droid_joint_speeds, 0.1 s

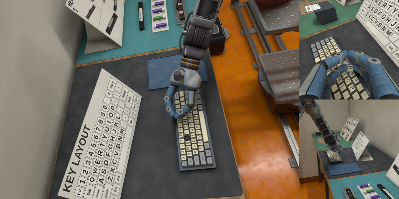R joints -46 42 103 -36 -19 116, 774 571 78, 39 67 -63, 86 -51 0, 0, tips 18 -8 146, 18 5 147, -18 16 147, -18 -12 147. Torso joints 405. Base. Camera 737 960 731, 16 -57 -81, -98 3 -21

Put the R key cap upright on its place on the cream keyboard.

[0.07, 0.14, -0.30, -1.57, -0.22, 1.07, 1.00, 0.000, 0.000, 0.000, 0.000, 0.000, 0.000, 0.000, 0.000, 0.000, 0.000, 0.000, 0.000, 0.000, 0.000, 0.000, 0.00]
